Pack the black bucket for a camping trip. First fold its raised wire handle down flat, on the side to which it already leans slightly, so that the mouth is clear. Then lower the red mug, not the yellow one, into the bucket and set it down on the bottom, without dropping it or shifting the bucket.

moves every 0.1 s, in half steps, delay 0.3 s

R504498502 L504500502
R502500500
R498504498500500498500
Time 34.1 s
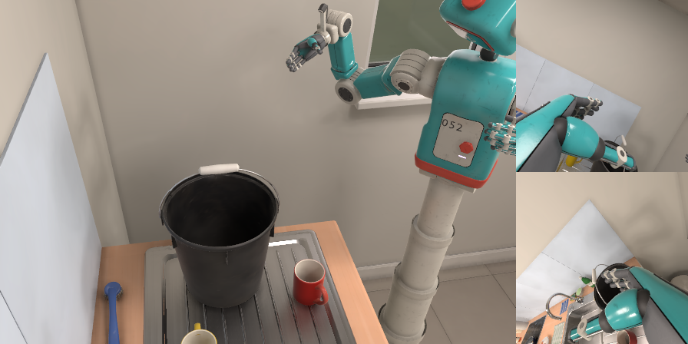C538 R531616509489505401410542512063t510492581i514569582m503570583r492570580l481569568e572655549 L602600413431504572571519568063t510508581i514431582m503430583r492430580l481431568e676639416

R491512493503500494500e493502493
R483520486505502492500e487504489
R476528477507502489500e483506484
R471536469511502487500e480506480
R468544461514502485500e476506476
R466552454518502484500e475506473
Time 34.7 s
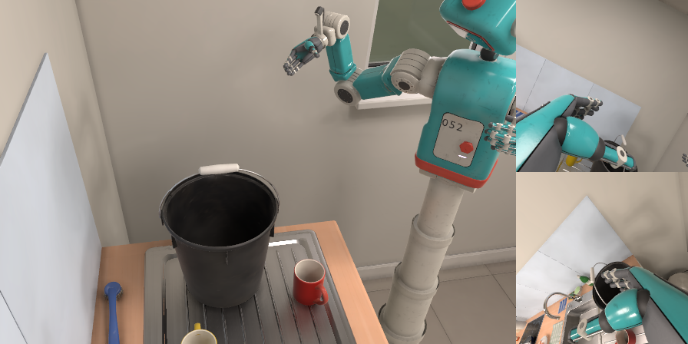C538 R528619506489508401412546514063t510492581i514569582m503570583r492570580l481569568e570656547 L602600413431504572571519568063t510508581i514431582m503430583r492430580l481431568e676639416

R467556448522502484500e471504471
R472558443527502487500e469502467
R476560439531504489500e469500465
R480560440535504491500e470498463
R484558442539504496500e470496463
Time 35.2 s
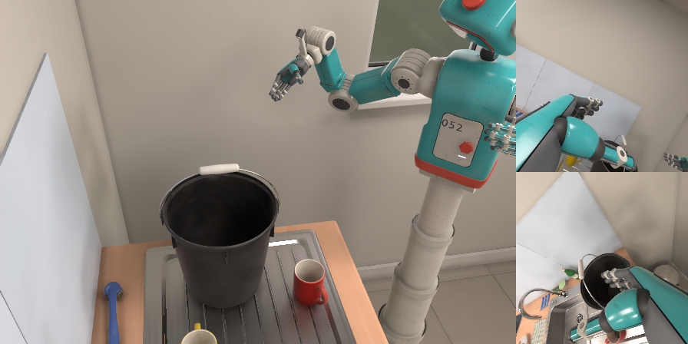C538 R519633494489525404420555523063t510492581i514569582m503570583r492570580l481569568e563657539 L602600413430504572571519568063t510508581i514431582m503430583r492430580l481431568e676639416

R487554444540504502500e472492463
R493548449542506506500e473490465 L504498502
R494544457541506510500e475490465
R495538465541506514500e477490468
R497530472538504518500e481488470
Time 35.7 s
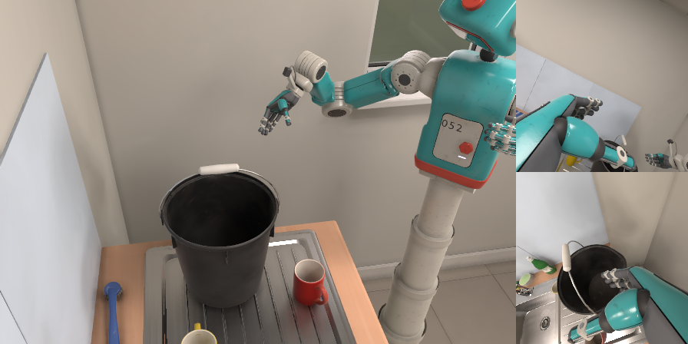C538 R514647480488553416423548541063t510492581i514569582m503570583r492570580l481569568e558657532 L602600413430504572571519568063t510508581i514431582m503430583r492430580l481431568e676639416

R498522478536504522500
R498516484532504521500
R499512488528504521500
R499508492522504518500e490490483
R499504494517502516500e489490487
